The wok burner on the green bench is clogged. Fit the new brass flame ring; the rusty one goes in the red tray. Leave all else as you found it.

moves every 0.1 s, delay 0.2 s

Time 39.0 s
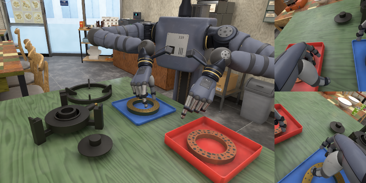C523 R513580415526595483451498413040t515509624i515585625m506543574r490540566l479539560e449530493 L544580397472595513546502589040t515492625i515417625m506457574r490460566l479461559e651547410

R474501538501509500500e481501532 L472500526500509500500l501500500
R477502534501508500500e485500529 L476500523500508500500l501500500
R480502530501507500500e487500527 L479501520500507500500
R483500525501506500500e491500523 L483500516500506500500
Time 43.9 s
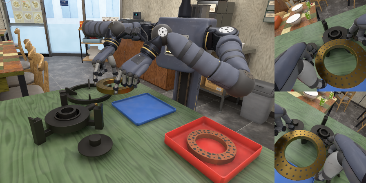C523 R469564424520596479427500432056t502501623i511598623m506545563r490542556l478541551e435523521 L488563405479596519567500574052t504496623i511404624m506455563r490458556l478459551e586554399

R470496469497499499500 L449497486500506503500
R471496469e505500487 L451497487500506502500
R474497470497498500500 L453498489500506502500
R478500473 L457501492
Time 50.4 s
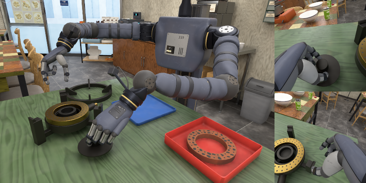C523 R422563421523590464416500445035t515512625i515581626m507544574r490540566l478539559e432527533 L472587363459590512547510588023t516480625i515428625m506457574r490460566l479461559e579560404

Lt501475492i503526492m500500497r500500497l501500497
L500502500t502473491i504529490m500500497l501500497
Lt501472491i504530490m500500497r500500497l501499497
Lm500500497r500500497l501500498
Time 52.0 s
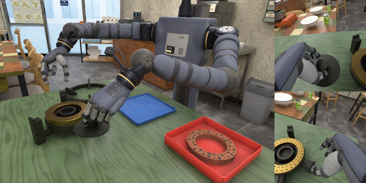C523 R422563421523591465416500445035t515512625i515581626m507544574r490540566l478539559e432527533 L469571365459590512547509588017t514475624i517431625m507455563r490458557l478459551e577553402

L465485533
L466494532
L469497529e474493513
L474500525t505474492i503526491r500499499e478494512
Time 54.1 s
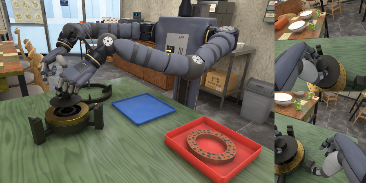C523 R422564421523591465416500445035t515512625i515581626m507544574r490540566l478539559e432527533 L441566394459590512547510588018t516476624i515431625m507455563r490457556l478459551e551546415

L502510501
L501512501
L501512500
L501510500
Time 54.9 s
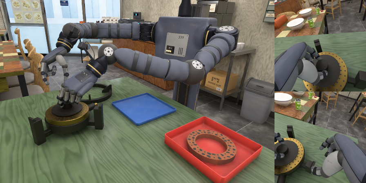C523 R422564421524591465416500445035t515512625i515581626m507544574r490540566l478539559e432527533 L441574394459590512547509588018t515476624i515431625m507455563r490457556l478459551e552551416

hold
L501502501t502481495i503519495
Lt500494499i501506499
Lt500501500i500499500
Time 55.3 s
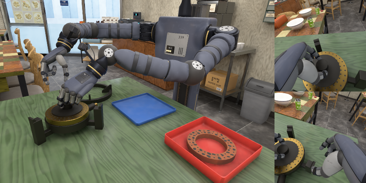C523 R422564421523590465416500445035t515512625i515581626m507544574r490540566l478539559e432527533 L441575394459590512547510588018t515476624i515431625m507455563r490457556l478459551e552551416

Lt500503500i500499500
Lt500504500i500498500
Lt499505500i500497500
Lt499511500i500492500m500501505r500502504l500500503
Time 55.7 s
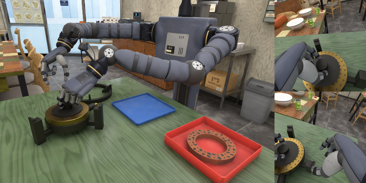C523 R422564421523590464416500445035t515512625i515581626m507544574r490540566l478539559e432527533 L441575394459590512547510588020t516477624i515428625m507455563r490457556l478459551e552551416

Lt498511500i500492500m500502507r500501504l500501503
L500495499t499510500i501496500m500501508r500502507l501502506
L500489499t499506500m500500506l500501504
L500483500t500500501i500501500m500500505r500500504l500500503
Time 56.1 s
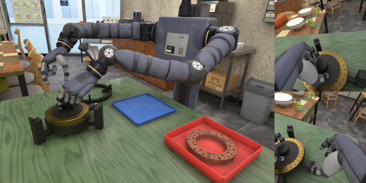C523 R422563421523590464416500445035t515512625i515581626m507544574r490540566l478539559e432527533 L441575394459590512547510588032t515485624i515421626m507456567r490459559l478459553e552551416

L500481501t500496500r500500502l500500502
L500483501r500500502
L500486500r500500502
L500492500t500499500r500500502l501500501
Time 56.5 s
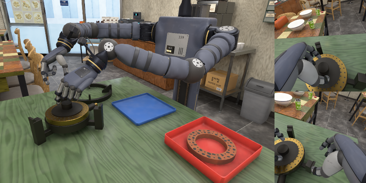C523 R422563421523590464416500445035t515512625i515581626m507544574r490540566l478539559e432527533 L441569394459590512547510588035t515489625i515421626m507457574r490459564l478460557e551548416

hold
hold
Ll500501501
hold
hold
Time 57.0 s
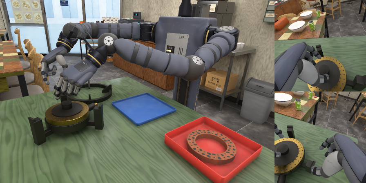C523 R422563421523590464416500445035t515512625i515581626m507544574r490540566l478539559e432527533 L441565394459590512547510588032t515486624i515421626m507457574r490459566l479461560e551547416

L500501499
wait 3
Li500499500m500500501
Lt500506501i501492501m499499512r500500503l501500501
Lt500515501i503486501m498489532r499499525l501502514
Lt501520500i505478499m498460547r497473550l499490538
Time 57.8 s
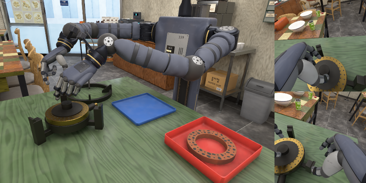C523 R422563421523590464416500445035t515512625i515581626m507544574r490540566l478539559e432527533 L441566394459590512547510588033t515486624i515421626m507457574r490459566l479461560e551547416

Lt500520498i505481498m498441538r495445551l494460546
Lm499448519r498437529l490438529
Lm500476502r500464508l494448507
Lm500490499r502484498l499474496
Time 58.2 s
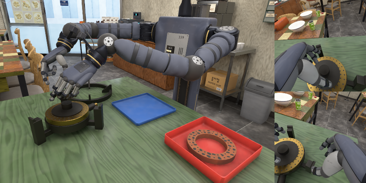C523 R422563421523590464416500445035t515512625i515581626m507544574r490540566l478539559e432527533 L441566394459590512547510588081t515506625i519398625m504423623r488437616l478452598e551547416

Lr501492498l502491496
Ri500502500m500500501 Ll501494497
Rt500494501i501508501m499501512r500500503l501500501
Rt500486501i503513501m498511532r499501524l501498515 Lr500499500l499496498
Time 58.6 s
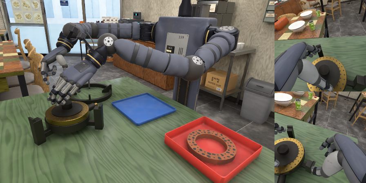C523 R422563421523590464416500445035t515512625i515581626m507544574r490540566l478539559e432527533 L441566394459590512547510588096t515512623i521396625m504394625r488397622l472400605e551547416

Rt500480499i505520499m498539546r496526550l499509538
Rt500482497i505514498m498559537r496552552l494540547
Ri503511497m499551518r498563530l491561530
Rm500524503l494552507
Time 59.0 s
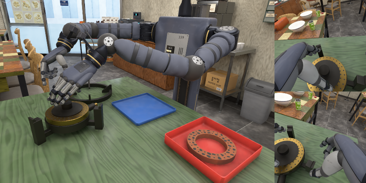C523 R422563421523590464416500445061t515499625i518595627m505554607r489541592l480537576e432527533 L441566394459590512547510588096t515512623i521396625m504393625r488393621l472396602e551547416

Rt500498500m500510500
Rr501507498l501511495
hold
Rt500507502i501500500m500498500r500499500l500498501 L500499501t500498501i500502501m500503500r500503500l500502501
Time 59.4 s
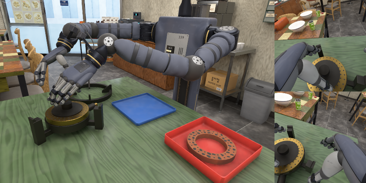C523 R422563421523590464416500445096t515488623i520602625m504603625r487603622l472597606e432527533 L441566394459590512547510588096t515512623i521396625m504393625r488393621l472396602e551547416

R500496502500498502500t500511502i501491500m500489500r500489500l500490505 L501496503499501499500t500490502i500511501m500511500r500511500l500508504
R499490505500495504500t500514501m500488500r500487500 L502492507497504499500t500489502i500511501m500512500r500512500e501495496
R498489509500490506500t500511500i500492499m500489500r500489500l500490503 L503490512495507498500t500487501i500511500m500511500r500512500e503495495
R498491513500486509500t500509499i500492499m500489499r500488500l500488501 L505491516493509496500i500509499m500512500r500512500l501506503e505496495
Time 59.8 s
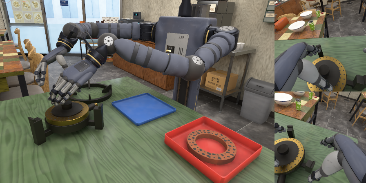C523 R422563422523591465417499444093t515493625i521599626m504603626r488602622l472597606e432526534 L441565394459591512548510587096t515510624i521400626m504397625r488397622l472399604e551546416

R498493517500483512500t500510500i500489500m500489500r500488500l500487500 L506494521490512494500i500509500m500512500r500512500l501513503e506497495
R498495520500480514500t500512500i500488500m500488500r500488500l500489500 L507495525489514494500i500510500m500512500r500512500l501519503
R498497522500478516500t500512500i500488500m500488500r500488500l500495500 L508496529488516493500t500499498i500511500m500512500r500512500l500515501
R498499523500477516500t500510500i500489500m500488500r500490500l500496500 L509497530486518493500t500493499i500511500m500512500r500511500l500510500
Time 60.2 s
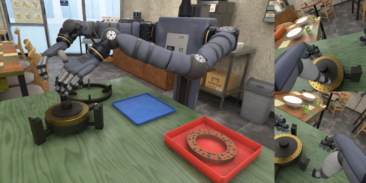C523 R421559427517594470430490429065t515507624i521586625m504587625r488586622l472581609e432525540 L443562401465594507560517579067t515496626i521414625m504413625r488413622l473408608e553545413

R499500524500477516500t500507500i500495500m500495500r500495500l500498500 L509499531486518492500t500490500i500505500m500505500r500505500l500504500
R499500525500477516500t500503500i500496500m500495500r500497500 L509500531486518492500t500489500i500505500m500504500r500504500l500503500
R499500526500477516500t500499500i500499500m500499500 L509499531486518492500t500489500l500501500
R499500527500477516500t501505499i500495499m500497499 L510499531486518492500t500499500i500503500e503490496
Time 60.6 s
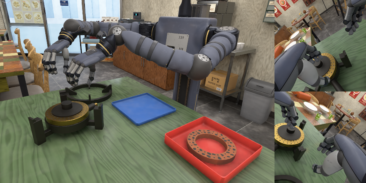C523 R420559437503597474462477410039t515520625i521573625m504574625r488573622l472574609e432526552 L448561413475597494579524556049t515490625i521426626m504427626r488426622l473425609e555544411

R500500527500477516500t500502500i500499500m500499500 L510500532486518492500t501490499i500506499m500504499e501489497
R500500528500477516500t500507499i500497500m500498500 L510500531486518493500t500496500i501500500m500501500e500490498
R499500528500477517500t500499500i500502500m500500501 L510501531487518492500t501490498i500503499m500502499
R499500529500477517500 L510501530487518492500t500499500i500497500m500499500
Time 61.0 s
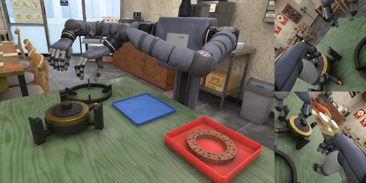C523 R420559449488596473501473404033t515523624i521570625m504571625r488572622l472574609e434527563 L453560426482596478593524527038t515482625i521430626m504429625r488428622l473426609e556541410

R499503530500477516500i500502500m500501500 L510504531486518492500t500501500m500499500
R498505531501476516500 L511507530486518492500
R498510531501477516500 L510512529487517493500
R498515530500478516500 L509517526488515494500
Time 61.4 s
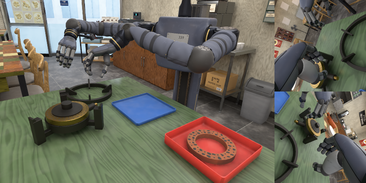C523 R419559462474591467540479411034t515523624i521571625m504571626r488572622l472574609e438528574 L458561439483591462599516495032t515476624i521430625m504430625r488428622l473426609e555537410

R497523527500480514500 L508521521490513494500
R497529522501484511500 L506523516493510495500e496502503
R498530514501490507500 L504523510496506497500e498504502
R499527507500494504500 L502520505497503499500
